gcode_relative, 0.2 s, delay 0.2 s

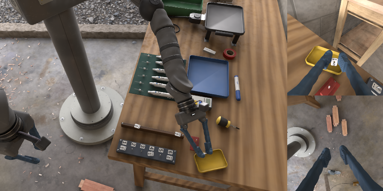R 560 -390 182, 0 0 -100, 58 -81 0, 23. L 879 34 55, 84 -29 -46, -32 -95 1, 15. Camera 925 -314 803, -41 39 -83, 67 74 1

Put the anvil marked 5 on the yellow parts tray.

T2 G91 G1 X0.4 Y-0.6 Z-2.9 A0.0 B0.0 C0.0 S11.2
